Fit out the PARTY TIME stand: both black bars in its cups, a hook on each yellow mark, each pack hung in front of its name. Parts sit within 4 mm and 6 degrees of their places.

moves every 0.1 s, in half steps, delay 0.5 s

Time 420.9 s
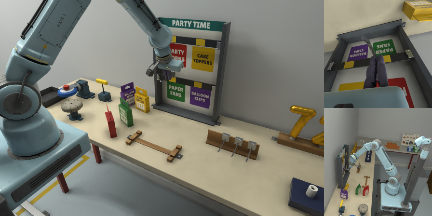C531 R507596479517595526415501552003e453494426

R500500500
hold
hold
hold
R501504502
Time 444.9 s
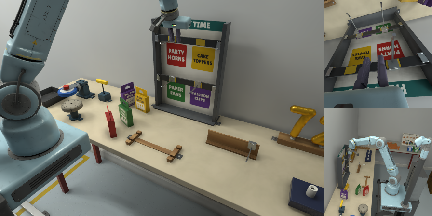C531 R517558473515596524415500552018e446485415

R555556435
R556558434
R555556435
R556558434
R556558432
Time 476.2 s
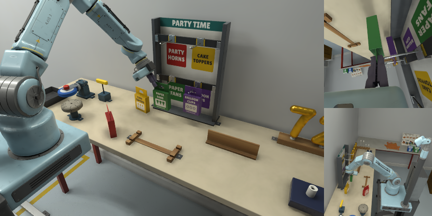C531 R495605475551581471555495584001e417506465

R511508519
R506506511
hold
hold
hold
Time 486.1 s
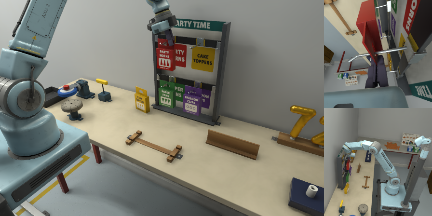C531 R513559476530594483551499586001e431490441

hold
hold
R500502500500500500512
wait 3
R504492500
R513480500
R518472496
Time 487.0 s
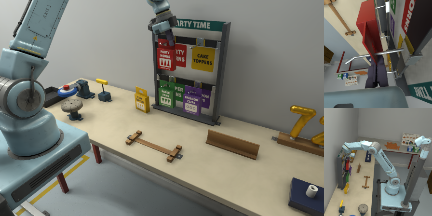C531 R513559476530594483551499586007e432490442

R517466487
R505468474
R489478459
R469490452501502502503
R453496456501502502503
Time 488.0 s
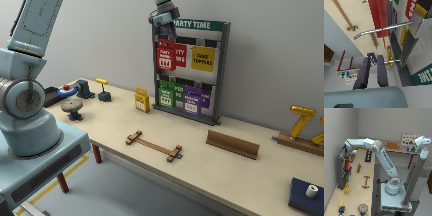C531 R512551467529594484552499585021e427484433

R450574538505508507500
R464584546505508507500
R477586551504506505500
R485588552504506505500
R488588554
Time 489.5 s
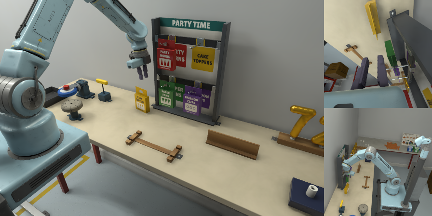C531 R480604490514598488566500575021e427501458

hold
R500498500
hold
hold
hold
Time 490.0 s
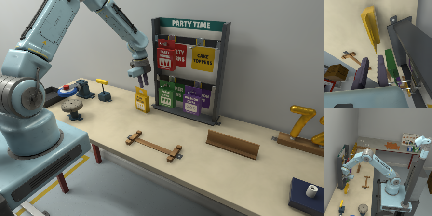C531 R480611491513598489566499575021e428504460

R500514500
R498528501501500502500
R498538501
R497542497
R497536497
R497526497
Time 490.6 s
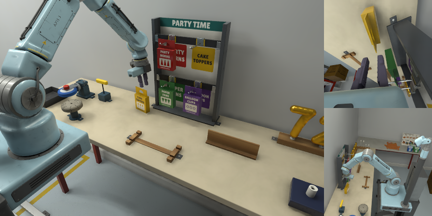C531 R480612491513598489566499575021e428505460

R497512497
hold
R500500500
R501500502500502500479
hold
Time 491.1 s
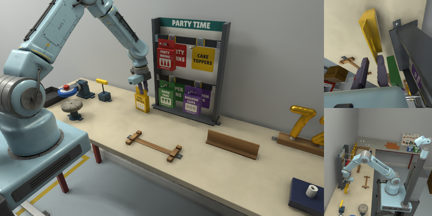C531 R480621490513599489566500575021e431510464

R500500500
hold
hold
hold
hold
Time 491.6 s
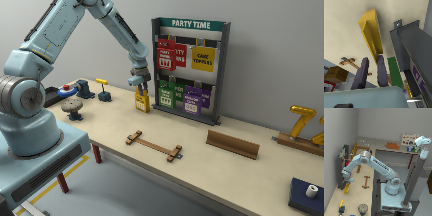C531 R480622491513599489567500575015e431510464

hold
R500480500
R500460500
R500442496
R506438487
R513440465500498500500
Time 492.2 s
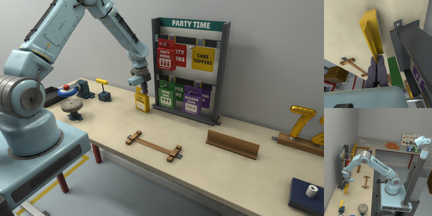C531 R480622490513599489567500575001e431510464

R517446442500496500500
R521448426500496500500e509450439
R524448421500496500500
R527448417500494500500
R529446417498494501500
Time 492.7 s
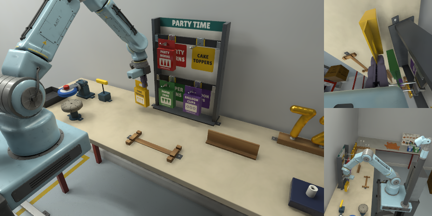C531 R480609488513599489566500575001e428501457

R532444420498494501500
R537444427500494500500
R545440432500494500500
R552438438500494500500
R561438445500494500500
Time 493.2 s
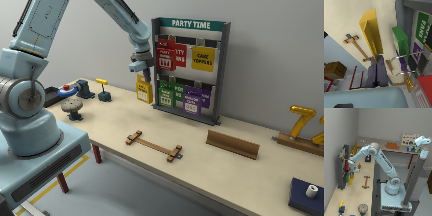C531 R487594467514599490563499578001e430488439

R566438454500494500500
R573438466500494500500
R577436473500494500500
R577440478500494500500
R577442482499494498500
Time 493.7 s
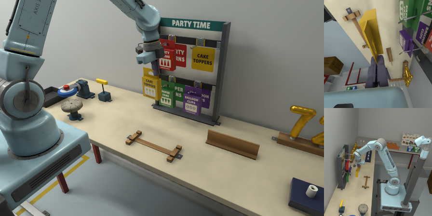C531 R499578448514599491558500582001e432481425

R570454493499496498500
R560468507500496500500
R544486522
R529498527
R513502518
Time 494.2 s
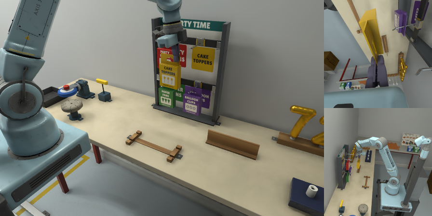C531 R519561440514599491553500585001e440484421

R503502507
hold
hold
hold
hold
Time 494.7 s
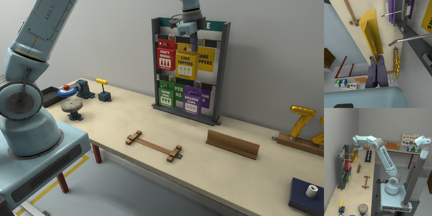C531 R532555444515599491551500586001e448490425

hold
R509500512
R515500524
R517506528499500498500
R516510526
R515510524
R519510527
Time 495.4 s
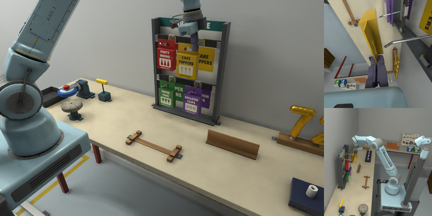C531 R532555444515599492551500586001e449490425

R520506531
R522502535
R518504530
R511508519
R505506509502500499500
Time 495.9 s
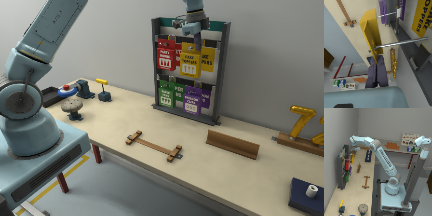C531 R537557452515598491551500586001e453496430

hold
hold
hold
hold
hold
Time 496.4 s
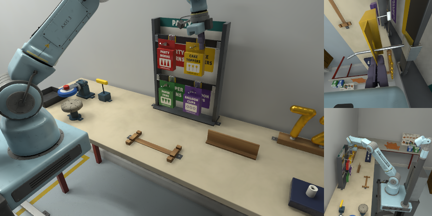C531 R541559459515598491551499586001e458502433

hold
R500500500500500500512
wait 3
R504494500
R513484500
R518474496
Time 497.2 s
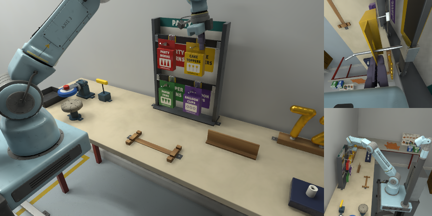C531 R541559459516598492551499586014e458502433

R521468488
R513470478
R498480467
R480484452500500500540
R467484435500500500540
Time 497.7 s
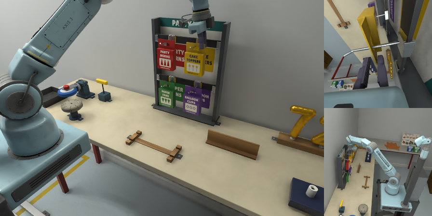C531 R543555459516598492551499586018e459503433

R459480426500500500540
R452476424500500500540
R450474423
R452476424
R458480434
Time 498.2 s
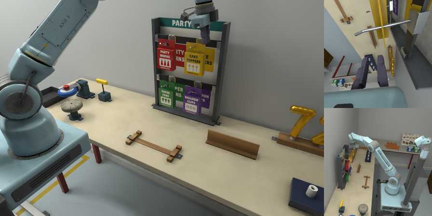C531 R541550448516598492551499586031e456496427

R469484452
R484490474
R494496489
hold
hold
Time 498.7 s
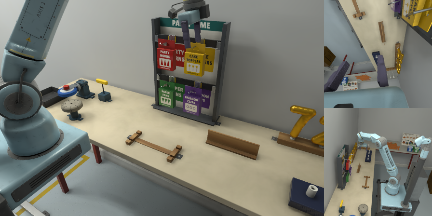C531 R529543427516598492551498586071e442482415

hold
hold
hold
hold
hold
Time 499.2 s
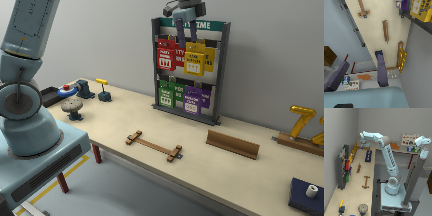C531 R527542424516598492551499586071e440481413

hold
hold
hold
hold
hold
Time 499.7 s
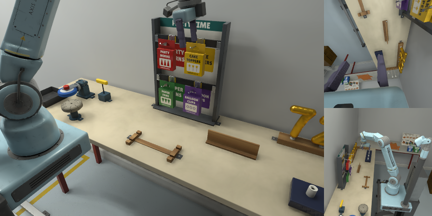C531 R527542424516598492551499586071e440481413

done
